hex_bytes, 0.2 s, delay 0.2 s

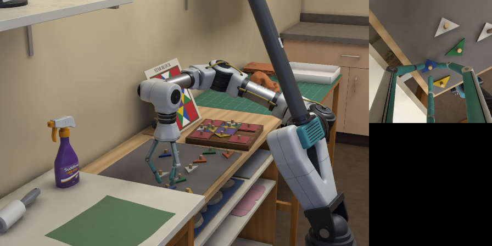R -57 782 1739, 0 100 0, 100 0 5, 36, tips 0 -24 200, 21 12 199, -21 13 199. Base. Camera 1590, 0 32 95, 100 0 0

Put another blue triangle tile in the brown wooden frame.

8037F687B800800800DAD8008737F37B47D17FF85E7C7801800800800
